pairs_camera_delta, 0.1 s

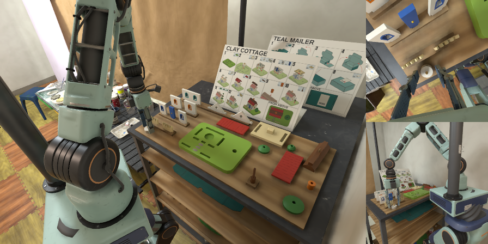R -161 17 925, 11 78 61, 55 46 -69, 54. Base. Camera 598, -11 -79 -61

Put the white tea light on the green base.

position x=+0 y=+0 z=+0 rotation rx=+0.3 ry=-0.3 rz=+0.3 grip=-40 | base forward=+0 left=+0 turn_left=+0.0
